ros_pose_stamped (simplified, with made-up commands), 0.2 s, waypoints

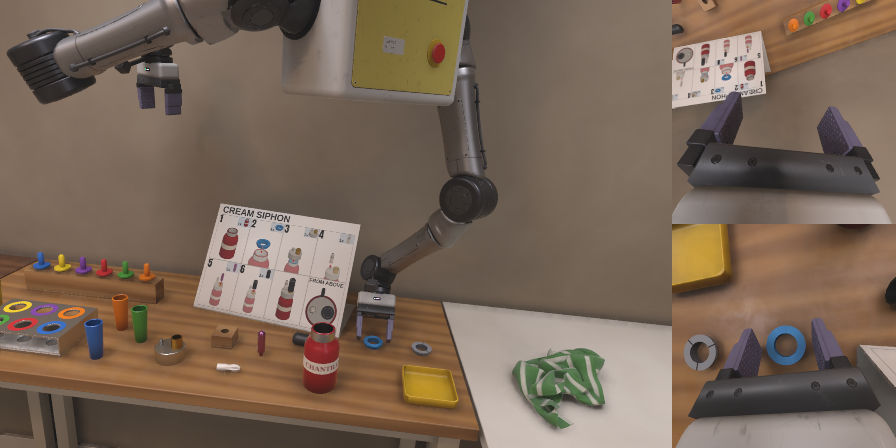R 26 -115 30, -50 50 -71, 70 71 0, 63. L 505 224 535, 8 -4 -100, 96 27 6, 94. Base. Camera -625 607 606, 72 -63 -29, -64 -77 7
right_pose: {position: {x: 0.0265, y: -0.1150, z: 0.0300}, orientation: {x: -0.349, y: -0.855, z: -0.146, w: 0.354}}
right_gripper: {position: 0.0630}
left_pose: {position: {x: 0.5054, y: 0.2239, z: 0.5355}, orientation: {x: 0.606, y: 0.794, z: 0.006, w: 0.044}}
left_gripper: {position: 0.0940}
base: {forward: 0.0000, left: 0.0000, turn_left: 0.000}

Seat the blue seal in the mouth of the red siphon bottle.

right_pose: {position: {x: 0.0245, y: -0.1139, z: 0.0260}, orientation: {x: -0.352, y: -0.854, z: -0.146, w: 0.354}}
right_gripper: {position: 0.0290}
left_pose: {position: {x: 0.5052, y: 0.2237, z: 0.5346}, orientation: {x: 0.606, y: 0.795, z: 0.005, w: 0.044}}
